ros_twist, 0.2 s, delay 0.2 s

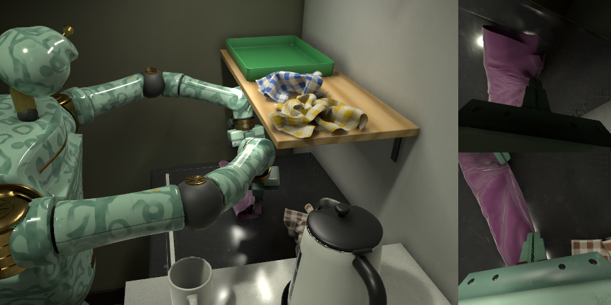R 614 97 35, 17 39 -90, 96 -28 6, 2. L 635 273 37, 8 -29 -95, 99 8 5, 2. Base. Camera 348 -768 679, 18 86 -48, 98 -21 -1

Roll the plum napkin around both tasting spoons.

right_twist: {linear: {x: 0.003, y: 0.001, z: 0.003}, angular: {x: 0.00, y: 0.00, z: 0.00}}
right_gripper: {position: 0.000}
left_twist: {linear: {x: 0.003, y: -0.001, z: 0.000}, angular: {x: 0.00, y: 0.00, z: 0.00}}
left_gripper: {position: 0.004}
cmd_vel: {linear: {x: 0.000, y: 0.000}, angular: {z: 0.00}}
